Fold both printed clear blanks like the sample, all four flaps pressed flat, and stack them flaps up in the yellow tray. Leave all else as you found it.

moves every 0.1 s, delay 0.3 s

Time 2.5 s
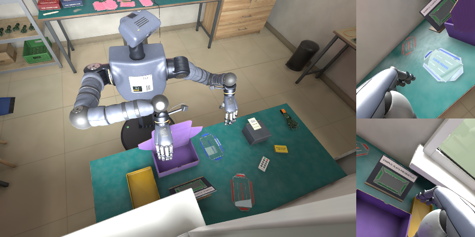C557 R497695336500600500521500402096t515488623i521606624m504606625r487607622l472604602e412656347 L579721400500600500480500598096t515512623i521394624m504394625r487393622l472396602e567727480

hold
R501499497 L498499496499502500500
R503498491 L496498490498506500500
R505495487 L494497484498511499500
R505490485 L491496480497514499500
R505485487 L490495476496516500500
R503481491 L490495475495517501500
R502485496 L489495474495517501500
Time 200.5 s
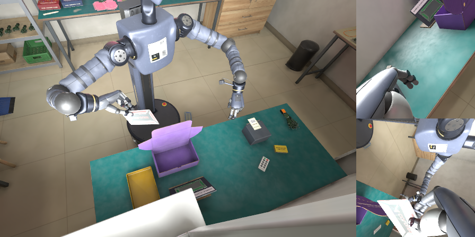C557 R457653350581554476520513597000t515542624i523554625m507553625r490543556l478541551e372665381 L591725411500600500499500600070t515495624i524410626m506410625r490460566l479461559e591682514

R497541465510519498500e506528506
R501543468512517496500e510530505
R505545471514516495500 L500500500
R507546473515515494500
R509547475516513492500
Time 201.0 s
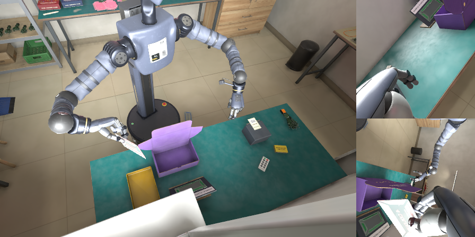C557 R452671329569558456552503585000t515542624i523554625m507553625r490543556l478541551e374679384 L591725411500600500499500600070t515495624i524410626m506410625r490460566l479461559e591682514

R511546476517512491500
R512547477518512490500
R513548479519511490500
R514547481519509490500
R514543484517507490500e525516496
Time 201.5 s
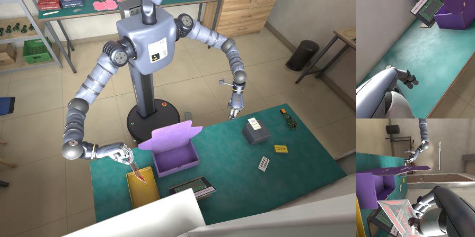C557 R456696315566562458569471566000t515542624i523554625m507553625r490543556l478541551e382693386 L591725411500600500499500600070t515495624i524410626m506410625r490460566l479461559e591682514

R512536487515506491500
R509528490512505493500
R506517493507503496500
R503507497t501514495m498492496
R500501500500501500500
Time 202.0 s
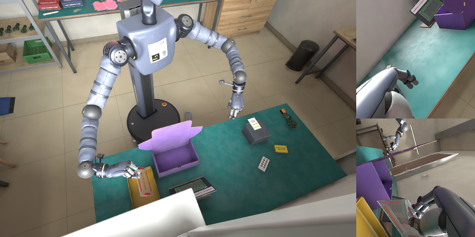C557 R463719306572561468569440541000t515542624i523554625m507553625r490543556l478541551e395704385 L591726411500600500499500600070t515495624i524410626m506410625r490460566l479461559e591682514

hold
hold
R502506500501499501500
R504513501501498501500
R505516502501498501500
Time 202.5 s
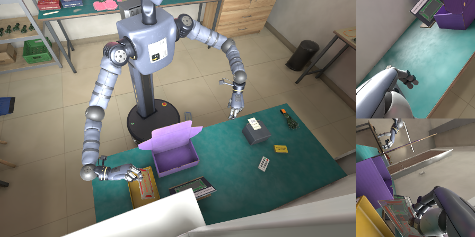C557 R464722305573561469568437537000t515542624i523554625m506553625r490543556l478541551e399705384 L591725411500600500499500600070t515495624i524410626m506410625r490460566l479461559e591682514

R505517502501498502500
R503517501
R502517501m500493497
R501513501
R500508500
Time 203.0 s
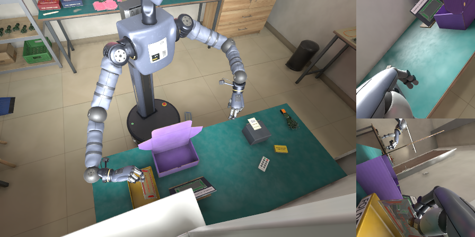C557 R466729306573563473568438538000t515542624i523554625m506553625r490543556l478541551e402705383 L591725411500600500499500600070t515495624i524410626m506410625r490460566l479461559e591682514

hold
hold
hold
hold
R500500500500499501500t501510496i499496498m499494497
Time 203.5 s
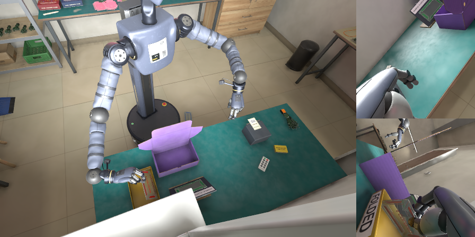C557 R467734306573563473568438538000t515542624i523554625m507553626r490543556l478541551e405706383 L591725411500600500499500600070t515495624i524410626m506410625r490460566l479461559e591682514

R500500501500499502500t500503499i500498499m500498499
R498503501498500505500t500499500i500501500m500501500
R496507500497500508500t500498500i500502500m500502500
R495509500496500510500t500497500i500503500m500504500
R496510500496500511500t500496500i500504500m500505500
R498511501496500512500t500488500i500512500m500512500r500499502l500500503
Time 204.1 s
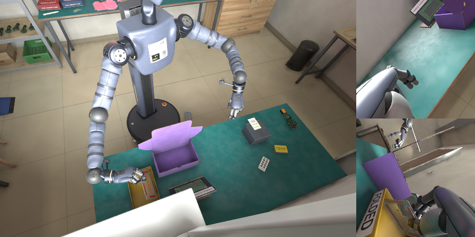C557 R466736306569567472572443540000t516540625i524556625m507554626r490543556l478541551e404706383 L591726411500600500499500600070t515495624i524410626m506410625r490460566l479461559e591682514

R499510501495501513500t500481500i500516500m500516500r500498506l500499503
R498510502495500512500i500514500m500515500r500498506l501498506
R497510502496500511500r500500502l501499503e491495501
R496507500497500510500r500499503l500500503
R495503500497500508500r500499503l500500502
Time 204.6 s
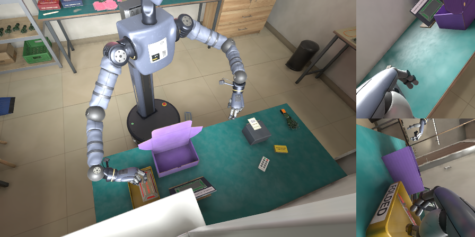C557 R464741306553578466582463543030t515525625i524571625m507569626r490541560l478541554e400705384 L591726411500600500499500600070t515495624i524410626m506410625r490460566l479461559e591682514

R495499500498500504500
R495496500r500500502
R494491499l501500501
R493486499
R492480500
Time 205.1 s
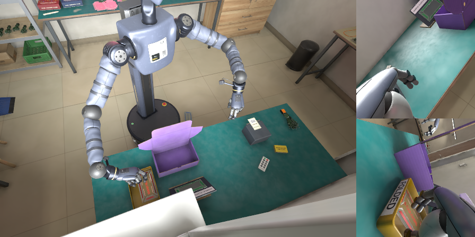C557 R461744306542582462586477545041t515519625i524575625m507575626r490540565l478540558e396703384 L591726411500600500499500600070t515495624i524410626m506410625r490460566l479461559e591682514

R491478501l500499501
R494485501
hold
hold
hold
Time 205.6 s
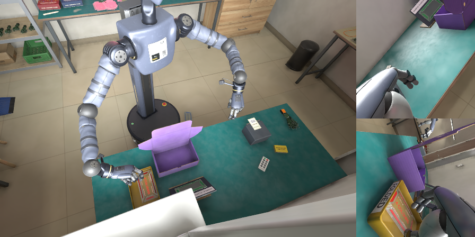C557 R457735306542582462586476545042t515519625i524575625m507575626r490540566l479539559e391700384 L591725411500600500499500600070t515495624i524410626m506410625r490460566l479461559e591682514

hold
R496490505501502498500t500501500m500499500 L494499502500501500500
R491480511502504496500t500505499i500498500m500497499l500501499 L487498503500502500500
R483477521503508493500t500501500m500499500l500501500 L481497504500502500500
R477479530505512489500 L478497505500502500500
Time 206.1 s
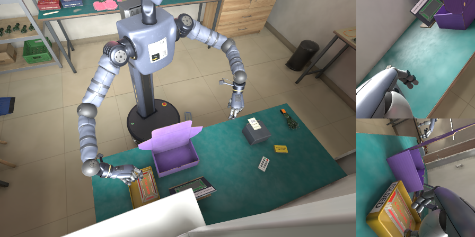C557 R457734307543582462586476545042t515519625i524575625m507575626r490540566l479539560e391699384 L591725411500600500500500600070t515495624i524410626m506410625r490460566l479461559e591682514

R472483536506514486500 L476497505500503500500
R470486539506515484500 L476497505500504500500
R468491540506516484500e479521566 L476497505500504500500e501497502
R468496541507517484500e487520570 L475497505500503500500
R467501541507517484500 L475496505500503500500
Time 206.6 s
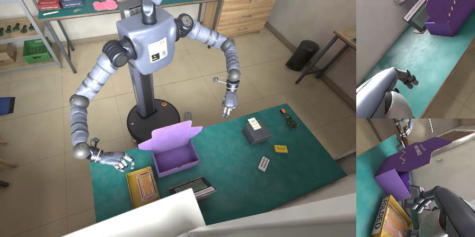C557 R446723321550577459587457525039t515520625i524573625m507574625r490540566l478540560e375702400 L580724413500600500504500600070t515495624i524410626m506410625r490460566l479461559e590682516

R467503541507516484500 L474496505500503500500
R468504541507516485500 L475496505500503500500
R469505540506516485500e516510568 L475497505500504500500
R471505538506515485500e520505563 L477497504500504500500
R474504535506514486500e522503554 L479497504501503501500
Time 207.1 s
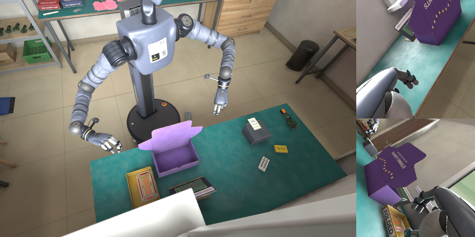C557 R429721342557566451573432493039t515520625i524573625m507574626r490540566l478540560e371713438 L566722416501600500510500599070t515495624i524410626m506410625r490460566l479461559e591682516

R480503528505511489500e520501542 L483498503501502501500
R485503520503508492500e515500529 L487499502500502500500
R492501510e508499514 L493499501
R497501503501501499500
hold
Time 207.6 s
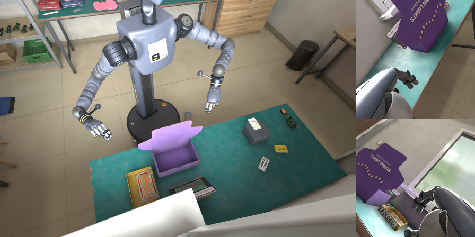C557 R415723360558558443550419470039t515520625i524573625m507574626r490540566l478540560e381715469 L555721418500600500516500599070t515495624i524410626m506410625r490460566l479461559e590683515

hold
B499500500
B490500500
B475500500
B461500500
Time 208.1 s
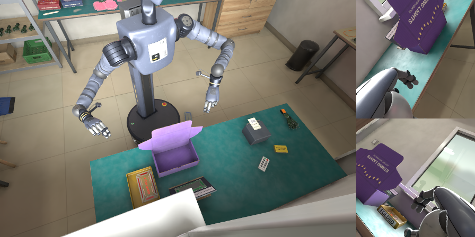C557 R414723362558557442548418468039t515520625i524573625m507574626r490540566l478540560e383715472 L554721418500600500517500599070t515495624i524410626m506410625r490460566l479461559e590683514

B456500500
B460500500
B473500500
B489500500
B499500504
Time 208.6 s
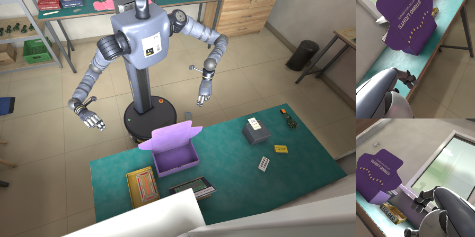C557 R403723375558557442548418468039t515520625i524573625m507574626r490540566l478540560e374715483 L543720431501600500517500599070t515495624i524410626m506410625r490460566l479461559e581683525

B501500510
B499500518
B498500525
R500499501 B498500532
L501500500 B498500537
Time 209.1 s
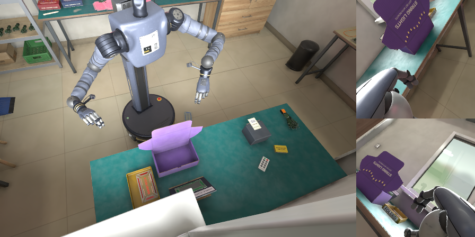C557 R403724377559557443548418468039t515520625i524573625m507574626r490540566l478540560e369715488 L542721435500600500515499599070t515495624i524410626m506410625r490460566l479461559e576683532

R502500499 B497500543
L500500501 B496500549
B496500554
R500500501 B496500559
B496500564
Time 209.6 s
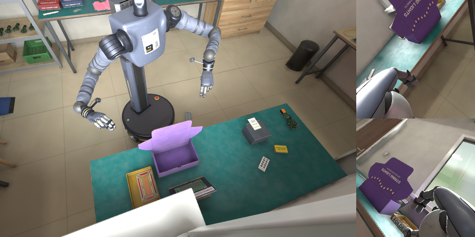C557 R420723373566557452552418475039t515520625i524573625m507574626r490540566l478540560e372715479 L550721450500600500501500600070t515495624i524410626m506410625r490460566l479461559e571683549

B495500568
B495500572
B495500576
L500500501500499500500 B495500579
R501500500 B494500581
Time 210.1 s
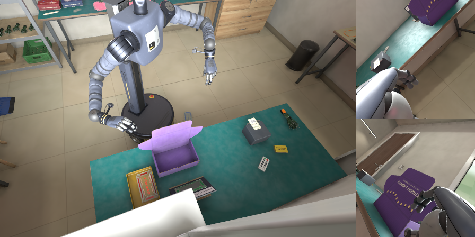C557 R450723373576557469557418488039t515520625i524573625m507574626r490540566l478540560e378715465 L558721478500600500478500598070t515495624i524410626m506410625r490460566l479461559e557683578

B494500583
B494500585
B494500586
B494500587
B494500587
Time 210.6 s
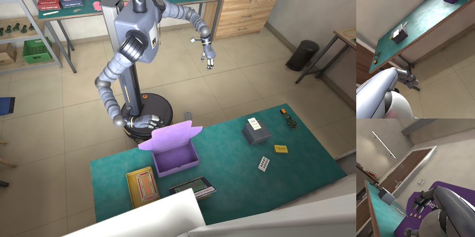C557 R488723382582557492557418505039t515520625i524573625m507574626r490540566l478540560e391715449 L560721515500600500449500586070t515495624i524410626m506410625r490460566l479461559e529683610

B494500586
B494500585
B494500583
B494500581
B494500578
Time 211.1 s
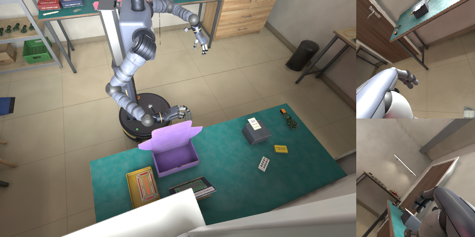C557 R523723404580557519553418523039t515520625i524573625m507574626r490540566l478540560e410715437 L549721553500600500425500566070t515495624i524410626m506410625r490460566l479461559e490683633

B494500575
B495500571
B495500567
R500500499 B496500562
B496500557
